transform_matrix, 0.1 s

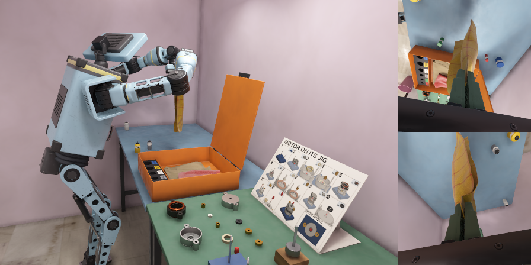R 524 -75 435, 11 44 -89, -97 23 0, 3. L 540 22 435, -5 -32 -94, 99 -17 0, 3. Base. Camera -284 -1569 642, 52 81 -28, 85 -53 5
right matrix: -0.206 -0.973 0.106 0.524 -0.869 0.231 0.438 -0.075 -0.451 -0.001 -0.893 0.435; gripper: 0.003
left matrix: 0.158 0.986 -0.050 0.540 0.932 -0.165 -0.324 0.022 -0.328 0.005 -0.945 0.435; gripper: 0.003
base: 0.000 0.000 0.000

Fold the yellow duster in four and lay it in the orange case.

right matrix: -0.160 -0.984 0.082 0.524 -0.870 0.180 0.459 -0.076 -0.466 0.002 -0.885 0.434; gripper: 0.002
left matrix: 0.177 0.983 -0.045 0.539 0.944 -0.183 -0.273 0.023 -0.277 0.006 -0.961 0.438; gripper: 0.000
